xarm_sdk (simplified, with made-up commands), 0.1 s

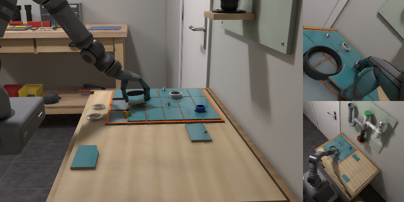R 490 185 53, 18 6 -98, 98 -1 18, 51, tips 13 8 104, 18 71 105, 4 72 105. Base. Camera 482 -928 406, 5 95 -31, 100 -6 0
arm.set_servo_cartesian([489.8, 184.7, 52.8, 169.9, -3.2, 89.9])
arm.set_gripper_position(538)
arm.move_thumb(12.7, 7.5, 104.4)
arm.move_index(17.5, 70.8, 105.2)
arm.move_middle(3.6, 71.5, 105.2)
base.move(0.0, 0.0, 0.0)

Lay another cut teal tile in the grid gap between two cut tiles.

arm.set_servo_cartesian([489.7, 185.6, 38.7, 169.8, -3.6, 89.8])
arm.set_gripper_position(381)
arm.move_thumb(13.6, 25.8, 102.4)
arm.move_index(17.3, 59.9, 104.4)
arm.move_middle(3.6, 65.9, 104.4)
base.move(0.1, 0.0, 0.0)
